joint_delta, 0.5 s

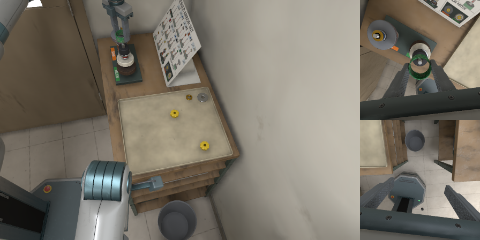R joints 98 34 -79 116 -77 100 -96, 507 -125 342, 0 0 -100, 0 -100 0, 128. L joints 71 88 -62 98 91 -99 57, 452 646 266, 0 0 -100, 74 -68 0, 52. Torso joints 778. Base. Camera 589 -253 1020, 11 51 -85, 99 -7 8

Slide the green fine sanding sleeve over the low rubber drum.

L460505475505492564499496 B500500500
